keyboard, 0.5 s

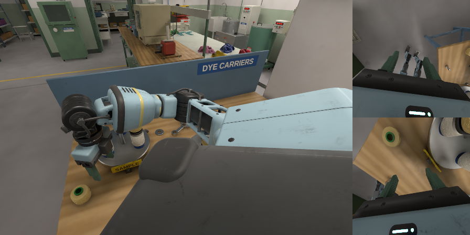R -231 427 302, 0 100 0, 14 0 99, 73. L -386 261 -190, 0 100 -1, 11 1 99, 64. Base. Head -66 38. Camera 578, 0 61 79, 100 0 0

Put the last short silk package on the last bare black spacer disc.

R> a91 f46 s29
